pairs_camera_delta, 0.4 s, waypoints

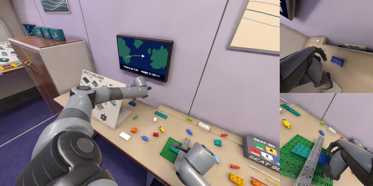R 258 322 564, -3 81 59, 70 -40 59, 14, tips 17 25 107, 26 66 109, 6 45 64, -14 43 57. L -71 61 880, -20 89 41, 46 46 -76, 25, tips 17 -18 107, 27 -75 109, 6 -44 75, -13 -41 67. Base. Head 45 35. Camera 1395, 0 -82 -57

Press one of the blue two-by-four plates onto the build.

R: position x=+1 y=+12 z=+9 rotation rx=-0.5 ry=+0.0 rz=+0.1 grip=-14 thumb thumb_x=+2 thumb_y=+17 thumb_z=-7 index index_x=-1 index_y=-18 index_z=-10 middle middle_x=+0 middle_y=+0 middle_z=-1 ring ring_x=+0 ring_y=+0 ring_z=-1 | L: position x=+1 y=+1 z=+2 rotation rx=-0.1 ry=+0.0 rz=+0.1 grip=+1 thumb thumb_x=+0 thumb_y=+1 thumb_z=+0 index index_x=+0 index_y=+0 index_z=+0 middle middle_x=+0 middle_y=+0 middle_z=+0 ring ring_x=+0 ring_y=+0 ring_z=+0 | base forward=+0 left=+0 turn_left=+0.0
